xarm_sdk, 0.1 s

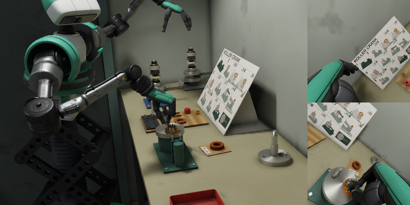R 451 -237 138, 2 2 -100, 97 25 3, 0, tips 16 36 125, 16 54 126, 6 44 68, -10 42 60, -21 40 55. L 480 294 384, 0 -1 -100, -100 1 0, 96, tips 15 12 123, 21 -106 124, 4 -106 125, -13 -107 122, -28 -104 102. Base. Camera 581 -1564 660, -12 94 -32, 99 10 -8
right.set_servo_cartesian([451.4, -237.0, 138.2, 178.5, -0.7, 104.5])
right.set_gripper_position(0)
right.move_thumb(15.5, 36.4, 124.5)
right.move_index(16.4, 54.2, 125.9)
right.move_middle(6.4, 43.8, 67.7)
right.move_ring(-10.1, 41.7, 59.9)
right.move_little(-21.3, 40.4, 54.5)
left.set_servo_cartesian([480.1, 294.1, 383.8, -179.8, -0.5, -90.6])
left.set_gripper_position(850)
left.move_thumb(15.1, 12.0, 123.1)
left.move_index(21.1, -105.7, 124.2)
left.move_middle(4.0, -106.2, 125.3)
left.move_ring(-12.5, -106.9, 121.6)
left.move_little(-28.1, -104.4, 102.2)
base.move(0.0, 0.0, 0.0)

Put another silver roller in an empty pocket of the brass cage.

right.set_servo_cartesian([451.1, -237.9, 135.8, 178.4, -0.4, 104.5])
right.move_thumb(16.4, 41.7, 123.2)
right.move_index(17.2, 49.1, 124.8)
right.move_ring(-10.4, 41.0, 59.0)
right.move_little(-20.8, 40.4, 54.6)
left.set_servo_cartesian([480.1, 294.4, 384.0, -179.7, -0.5, -90.6])
